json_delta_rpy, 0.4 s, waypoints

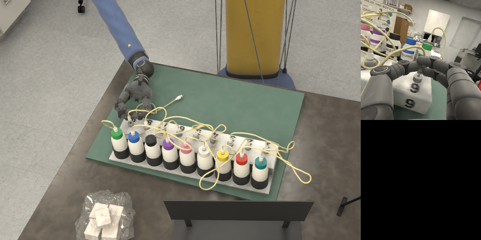R 928 -474 109, 100 -7 2, -7 -97 22, 0, tips 0 -12 160, 15 0 157, -15 14 162. Base. Camera 2120 -38 1548, -63 -13 -77, -10 99 -8

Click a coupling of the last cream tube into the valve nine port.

{"arm": {"position": {"x": 4.2, "y": -1.0, "z": -8.1}, "rotation": {"roll": 0.1, "pitch": 0.0, "yaw": 0.0}, "thumb": {"thumb_x": 0.0, "thumb_y": 14.4, "thumb_z": -10.0}, "index": {"index_x": 0.0, "index_y": -4.7, "index_z": -3.0}, "middle": {"middle_x": 0.0, "middle_y": -16.7, "middle_z": -8.7}}}
